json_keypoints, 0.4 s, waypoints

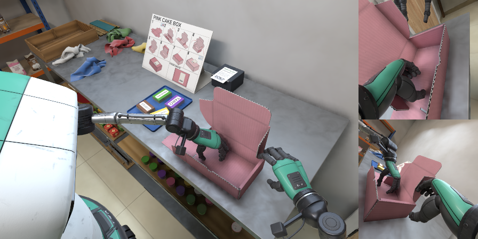R 535 -143 913, 34 58 -74, 38 63 67, 63, tips 15 8 124, 22 85 126, 4 85 125, -12 86 121, -27 88 109. L 512 45 819, 5 -5 -100, -67 74 -7, 47, tips 14 -16 124, 21 -77 125, 4 -78 125, -12 -78 121, -28 -80 109. Base. Camera 136 -258 1510, 45 55 -71, 70 -70 -10
{"right": {"points": [493.6, -212.6, 1001.3, 519.1, -169.0, 884.9, 550.4, -116.7, 940.5], "thumb": [14.6, 7.6, 124.2], "index": [21.8, 85.0, 125.8], "middle": [4.1, 85.3, 125.1], "ring": [-12.5, 85.8, 121.4], "little": [-27.3, 88.1, 109.5]}, "left": {"points": [505.8, 50.4, 938.9, 489.3, 69.6, 816.9, 533.9, 20.2, 821.4], "thumb": [13.6, -16.0, 123.8], "index": [21.1, -77.4, 125.4], "middle": [4.0, -78.1, 125.2], "ring": [-12.4, -78.3, 121.4], "little": [-27.9, -80.4, 109.3]}, "base": [0.0, 0.0, 0.000]}

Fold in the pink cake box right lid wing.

{"right": {"points": [496.9, -194.2, 1000.4, 522.1, -151.0, 883.6, 553.7, -98.0, 939.9], "thumb": [14.7, 7.7, 124.3], "index": [21.8, 88.0, 124.8], "middle": [4.1, 86.0, 125.0], "ring": [-12.4, 85.7, 121.4], "little": [-27.2, 88.1, 109.5]}, "left": {"points": [503.7, 52.1, 924.5, 487.5, 69.5, 802.3, 532.1, 20.2, 807.6], "thumb": [20.5, -16.0, 125.9], "middle": [4.0, -78.0, 125.1], "ring": [-12.4, -78.9, 121.4]}, "base": [-0.2, -0.1, 0.000]}
